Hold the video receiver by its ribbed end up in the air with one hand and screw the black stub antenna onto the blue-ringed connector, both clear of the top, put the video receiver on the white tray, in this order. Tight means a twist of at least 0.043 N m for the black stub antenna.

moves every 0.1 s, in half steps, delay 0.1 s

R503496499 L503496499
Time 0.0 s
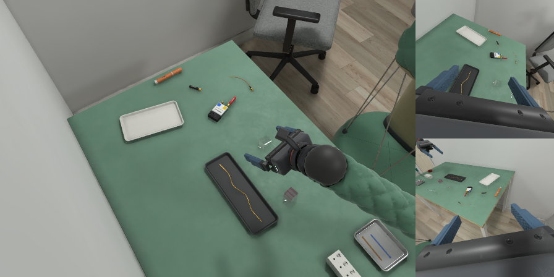C558 R515700568461546420408489539110e623764630 L527707375449558563575494566110e664731311

hold
R502498497 L503498499
R500500493499500497500
R499504487501500496500e489498495
R495506482501502496500e484500492
R494508477500502493500e482502491
R492512473499502490500e479500491
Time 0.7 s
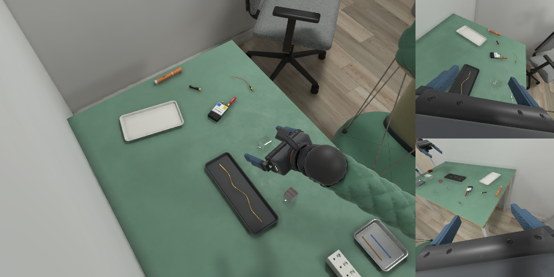C558 R514701566462547420408492539110e622764629 L527707375449558563575494566110e664731311

R489512469499502490500e479500488
R488516463501502488500e476500486
R489518459500502486500e472500484
R488520453501502484500e469500485
R486522448501504484500e467500481
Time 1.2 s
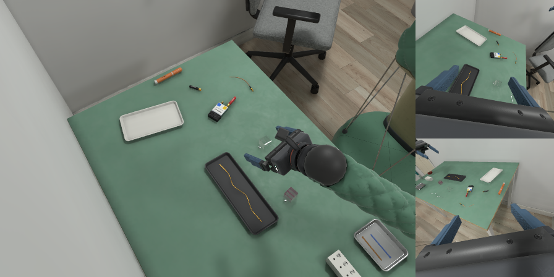C558 R511706557466551421409502541110e617764626 L527707375449558563575494566110e664731311

R486522445502504482500e464500479
R485524440502506482500e462498477
R485526435503506481500e459498475
R487526432504506479500e457498474
R488526427504506479500e455496470
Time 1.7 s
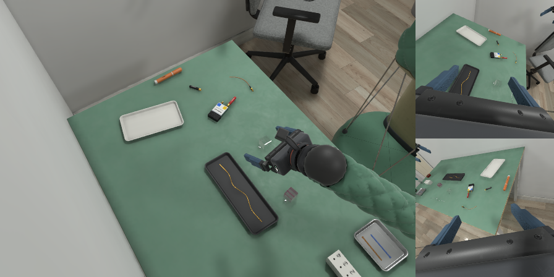C558 R506713542471557423412516545110e609765621 L527707375449558563575494566110e664731311

R488526427506508480500e455494470
R490526424508508481500e453492469
R492526421509510479500e450492467
R492526421509510479500e451490465
R494526419510512481500e449488464
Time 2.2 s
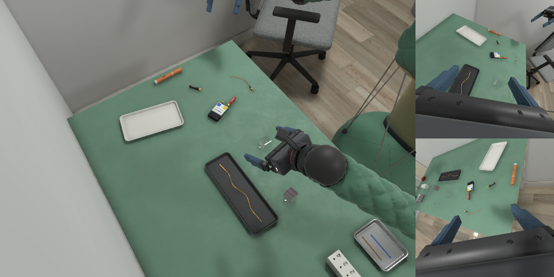C558 R502721523478567429420529552110e598763613 L527707375449558563575494566110e664731311

R498524420512512482500e449486464
R499524418512514482500
R500524421513514484500
R500524423514516486500e450482463
R503524423514518486500e449478461
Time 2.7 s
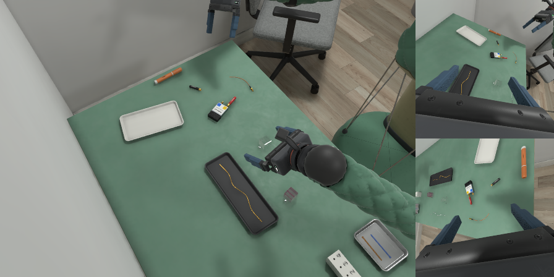C558 R501729502483577439432536564110e586759605 L527707375449558563575494566110e664731311

R504522428515518488500e450476463
R505522431517520489500e452474461
R505522434515520491500e453472459
R507522435516522494500e453470459
R507522442518524495500e456470461
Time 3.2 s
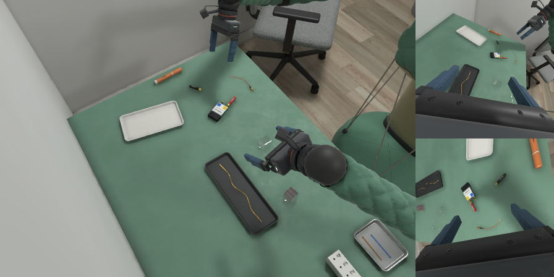C558 R501736483483587453448532579110e573752597 L527707375449558563575494566110e664731311

R505520448517524497500e456468461
R503518452514524500500e459466464
R504518457516524501500e461466465
R504516462517526504500e461462465
R502518468516526505500e464462467
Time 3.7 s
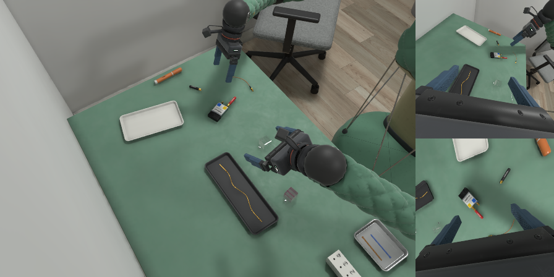C558 R501742469477593471468520593110e563742589 L527707375449558563575494566110e664731311

R502516472514526507500e467462471
R500514478513524509500e469462470
R498512482512524510500e471462471
R495510485511526512500e473462472
R495508489510524514500e474462473
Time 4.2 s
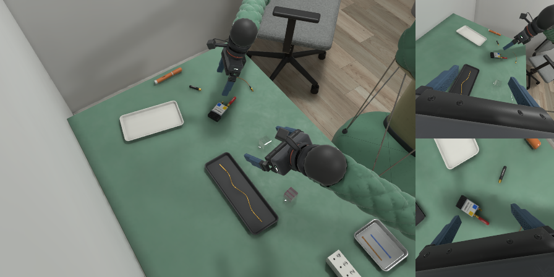C558 R501748463466594490489506599110e555731584 L527707375449558563575494566110e664731311

R494508494510524514500e476464475
R494506498507522514500e478462476
R493504500507522514500e480464480
R492502504506520516500e483466479
R492502504506520516500e483466479
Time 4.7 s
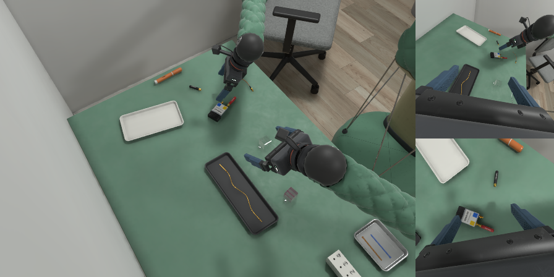C558 R498750461454589506511498599110e550720580 L527707375449558563575494566110e664731311

R491502506506518516500e484468480
R490500508505516515500e486472481
R491498511503516514500e488472485
R492496512503516514500e488472485
R492496512503514514500e490474486
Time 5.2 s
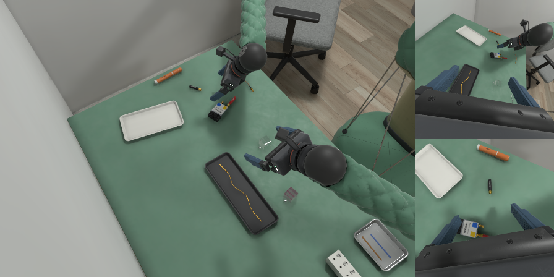C558 R495752464445581518527497596110e547711578 L527707375449558563575494566110e664731311

R493496510503512514500e491482485
R493496510502510511500e493486486
R494496508501508510500e493486486
R494494508501506510500e493484488
R496494507502506508500e493488488
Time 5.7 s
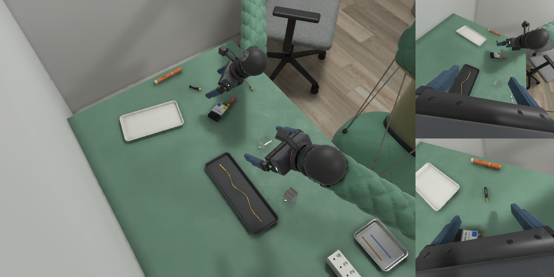C558 R493752466438574526537498593110e545704577 L527707375449558563575494566110e664731311

R496494507501506506500e494494487
R499496504501504506500e496500488
R499496504
hold
R502496501500502500500
